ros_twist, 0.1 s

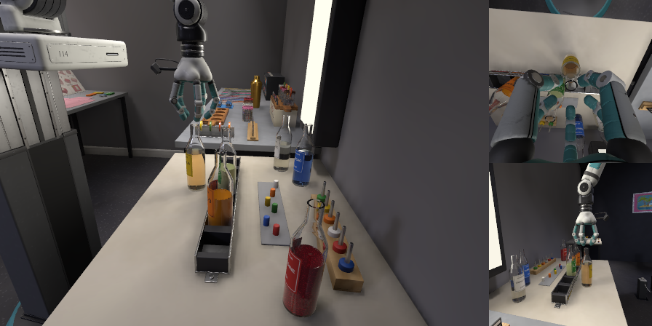R 468 46 238, 0 0 -100, 64 77 0, 50, tips 0 -33 147, 31 -10 146, 19 27 146, -19 27 146, -31 -10 147. Base. Camera 747 -640 401, -17 90 -39, 98 20 4

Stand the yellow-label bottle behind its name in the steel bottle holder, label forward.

twist: {linear: {x: -0.008, y: 0.002, z: -0.075}, angular: {x: 0.00, y: 0.00, z: 0.00}}
gripper: {position: 0.043}
thumb: {thumb_x: 0.000, thumb_y: 0.030, thumb_z: -0.005}
index: {index_x: -0.021, index_y: 0.005, index_z: 0.000}
middle: {middle_x: -0.013, middle_y: -0.022, middle_z: -0.002}
ring: {ring_x: 0.016, ring_y: -0.020, ring_z: 0.000}
little: {little_x: 0.027, little_y: 0.005, little_z: -0.001}
cmd_vel: {linear: {x: 0.000, y: 0.000}, angular: {z: 0.00}}
